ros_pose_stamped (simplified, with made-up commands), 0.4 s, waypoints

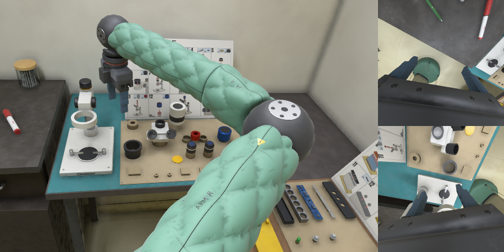R 877 -166 184, 0 0 -100, -77 -63 0, 72. L 671 238 255, 0 0 -100, 50 -87 0, 110. Camera 117 -381 680, 81 0 -59, 7 -99 10
right_pose: {position: {x: 0.8767, y: -0.1657, z: 0.1841}, orientation: {x: -0.904, y: 0.428, z: -0.001, w: 0.001}}
right_gripper: {position: 0.0716}
left_pose: {position: {x: 0.6710, y: 0.2384, z: 0.2546}, orientation: {x: 0.966, y: 0.257, z: 0.001, w: 0.001}}
left_gripper: {position: 0.1100}

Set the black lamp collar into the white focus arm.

right_pose: {position: {x: 0.8589, y: -0.2122, z: 0.0604}, orientation: {x: -0.962, y: 0.272, z: -0.001, w: 0.000}}
left_pose: {position: {x: 0.6711, y: 0.2378, z: 0.2547}, orientation: {x: 0.966, y: 0.257, z: 0.001, w: 0.002}}
